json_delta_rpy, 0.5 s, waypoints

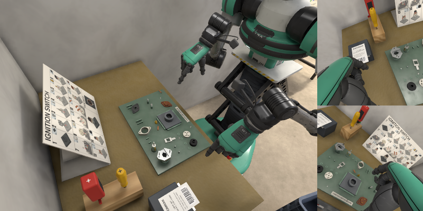R 430 -20 248, 0 0 -100, 100 0 0, 72, tips 15 -12 123, 15 105 124, 6 44 74, -10 40 67, -21 39 60. L 516 261 209, -17 -29 -94, -97 -14 22, 71, tips 15 12 123, 15 -104 124, 6 -44 74, -10 -40 66, -21 -39 60. Base. Camera 851 440 745, -34 -58 -74, -87 50 0

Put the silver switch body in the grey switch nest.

{"right": {"position": {"x": 0.0, "y": -0.2, "z": -0.2}, "rotation": {"roll": 0.1, "pitch": 0.0, "yaw": 0.0}, "thumb": {"thumb_x": -0.2, "thumb_y": 0.3, "thumb_z": 0.1}, "index": {"index_x": -0.1, "index_y": 0.3, "index_z": 0.5}, "middle": {"middle_x": 0.0, "middle_y": 0.0, "middle_z": -0.1}, "ring": {"ring_x": -0.1, "ring_y": 0.0, "ring_z": -0.2}, "little": {"little_x": 0.2, "little_y": 0.0, "little_z": 0.0}}, "left": {"position": {"x": 84.4, "y": -133.8, "z": -49.3}, "rotation": {"roll": 9.9, "pitch": 3.3, "yaw": 19.8}, "thumb": {"thumb_x": -0.1, "thumb_y": -0.3, "thumb_z": 0.1}, "index": {"index_x": -0.1, "index_y": -2.0, "index_z": -0.2}, "middle": {"middle_x": 0.0, "middle_y": 0.0, "middle_z": -0.1}, "ring": {"ring_x": -0.1, "ring_y": -0.3, "ring_z": 0.1}, "little": {"little_x": 0.2, "little_y": 0.0, "little_z": 0.0}}}
